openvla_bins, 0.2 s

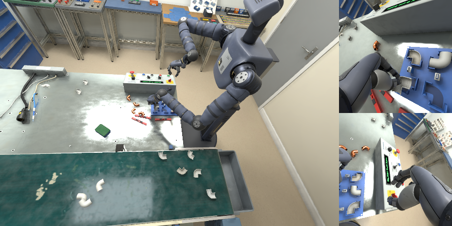R 30 -300 1094, -12 56 82, -89 -42 16, 31, tips 15 24 125, 24 70 126, 7 70 125, -10 40 66, -21 40 59. L -122 -66 1158, -2 63 78, 76 51 -40, 0, tips 15 -39 125, 17 -52 126, 7 -44 68, -10 -41 61, -22 -40 55. Base. Camera 1011, 13 -55 -83

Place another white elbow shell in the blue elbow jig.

128 128 128 128 128 128 82 128 128 128 128 128 128 128 128 128 128 128 128 128 128 128 128 128 132 128 129 129 0 128 128 128 128 128 128 128 128 128 128 128 128 128 128 128 128 128 128
